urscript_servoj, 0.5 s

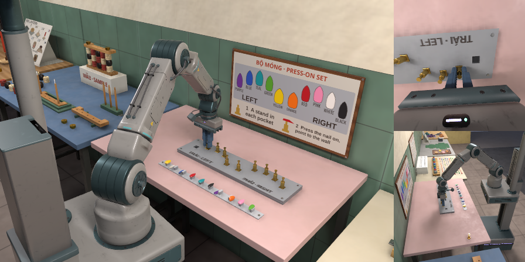R joints -29 46 -3 86 3 48 17, 582 267 859, 0 0 -100, -14 99 0, 12. Torso joints 500. Base. Camera -279 -731 1581, 56 69 -45, 78 -63 1
servoj([-0.5013, 0.8048, -0.0450, 1.4953, 0.0449, 0.8432, 0.2971])
rq_move(227)
set_torso([0.500])
set_base([0.000, 0.000, 0.0000])

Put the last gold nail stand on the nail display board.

servoj([-0.5018, 0.7898, -0.0455, 1.4991, 0.0441, 0.8531, 0.2977])
rq_move(186)
set_base([0.000, 0.000, -0.0002])
